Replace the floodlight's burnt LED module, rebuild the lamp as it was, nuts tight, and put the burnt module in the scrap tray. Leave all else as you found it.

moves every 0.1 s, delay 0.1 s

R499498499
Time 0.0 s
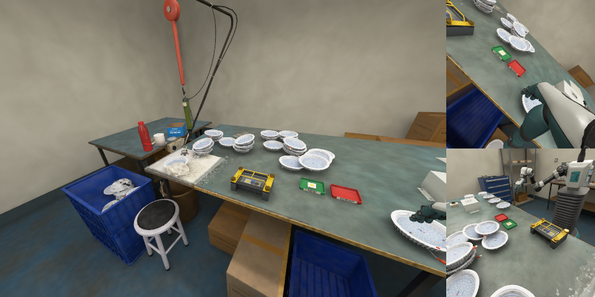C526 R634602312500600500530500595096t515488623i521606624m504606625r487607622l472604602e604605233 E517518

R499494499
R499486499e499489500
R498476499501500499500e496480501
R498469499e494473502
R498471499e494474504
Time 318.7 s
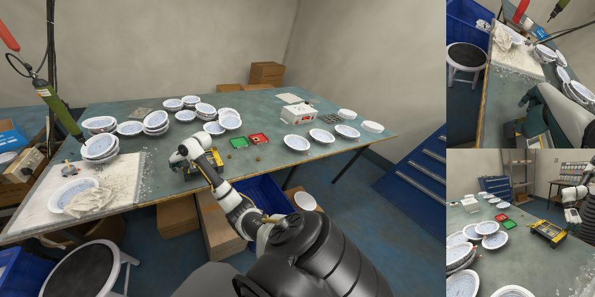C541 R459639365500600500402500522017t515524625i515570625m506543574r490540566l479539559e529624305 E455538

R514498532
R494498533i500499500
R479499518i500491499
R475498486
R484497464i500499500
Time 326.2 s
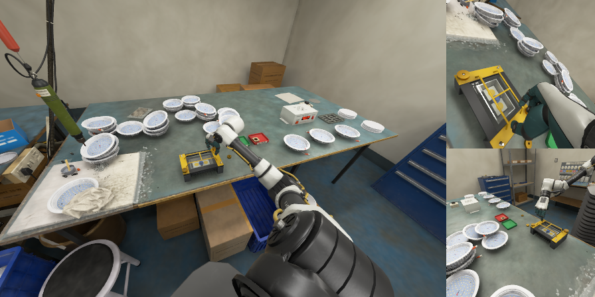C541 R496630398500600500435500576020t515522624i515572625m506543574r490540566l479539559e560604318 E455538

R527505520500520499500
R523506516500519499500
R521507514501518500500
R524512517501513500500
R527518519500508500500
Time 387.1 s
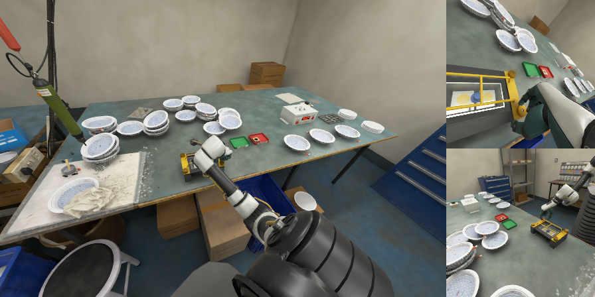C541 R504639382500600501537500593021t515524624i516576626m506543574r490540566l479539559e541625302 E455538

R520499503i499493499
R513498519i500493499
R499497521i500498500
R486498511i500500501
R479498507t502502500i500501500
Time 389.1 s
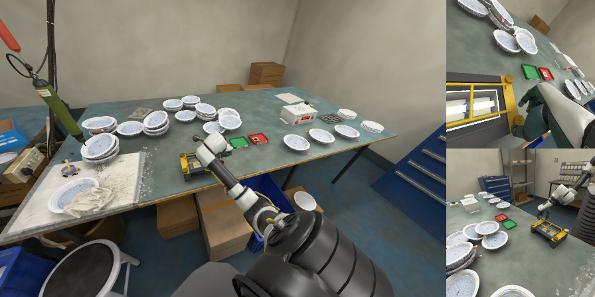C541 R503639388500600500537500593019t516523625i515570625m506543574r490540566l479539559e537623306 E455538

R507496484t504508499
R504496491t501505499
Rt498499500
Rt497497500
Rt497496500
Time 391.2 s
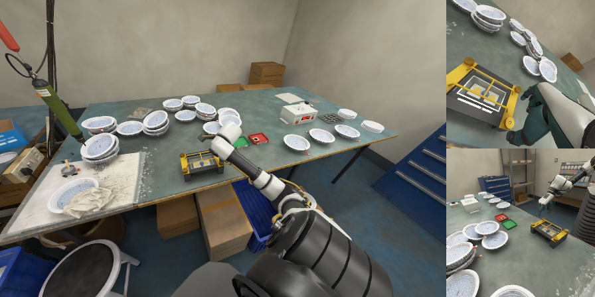C541 R500625387501600500472501596049t515503624i515590625m506543574r490540566l479539559e564607314 E455538

R496490500500484500500
R497491500500487500500
R498494500500492500500
R499496500500495500500
hold
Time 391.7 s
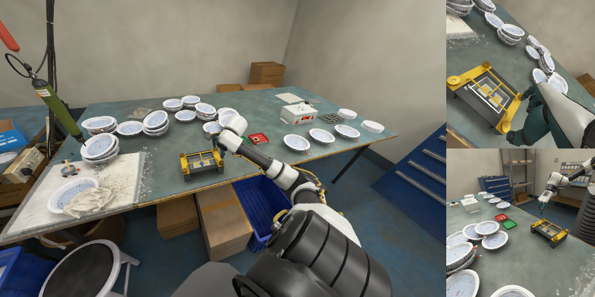C541 R499622388501600500453501588049t515503624i515590625m506543574r490540566l479539559e570599317 E455538

hold
hold
hold
hold
hold
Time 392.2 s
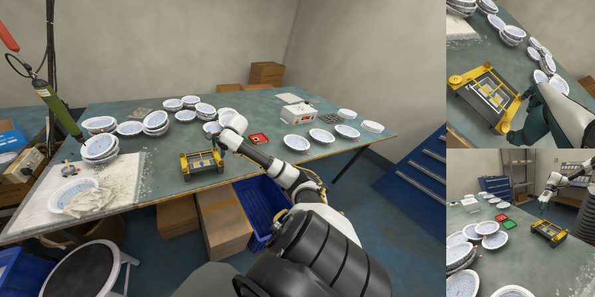C541 R499622388501600499452501588049t515503624i515590625m506543574r490540566l479539559e570598317 E455538

hold
hold
hold
hold
hold
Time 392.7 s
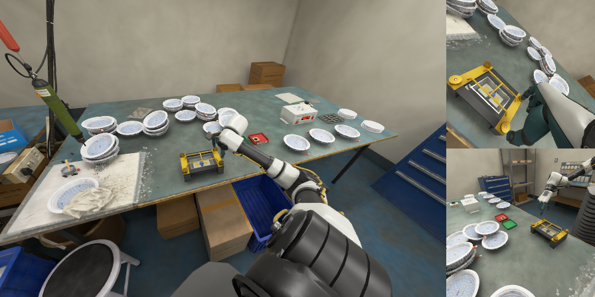C541 R499622388501600499453501588049t515503624i515590625m506543574r490540566l479539559e570598317 E455538

done
